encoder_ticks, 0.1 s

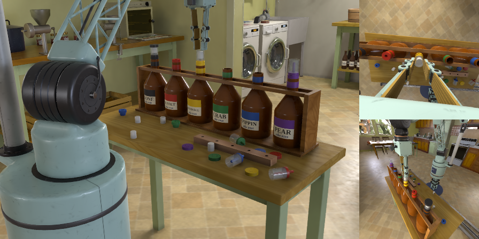R joints -21 42 68 0 70 25, 896 336 365, 0 0 -100, -6 -100 0, 32. Torso joints 148. Camera -403 -779 586, 68 66 -32, 69 -73 -3
1806,2531,2819,2048,2842,2328,32,148

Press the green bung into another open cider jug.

1801,2520,2827,2048,2844,2328,32,148
